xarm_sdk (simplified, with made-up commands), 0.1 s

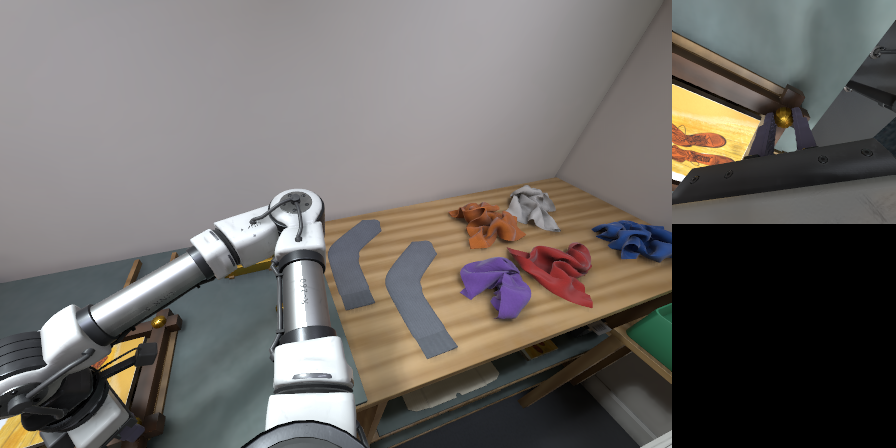R 455 270 906, 0 0 -100, -76 -65 0, 24. Base. Camera 251 -25 1426, 74 -23 -64, -30 -96 0
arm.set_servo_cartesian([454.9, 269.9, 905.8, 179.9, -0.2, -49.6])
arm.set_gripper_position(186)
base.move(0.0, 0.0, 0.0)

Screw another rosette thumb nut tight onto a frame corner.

arm.set_gripper_position(271)
base.move(0.0, 0.2, 0.0)
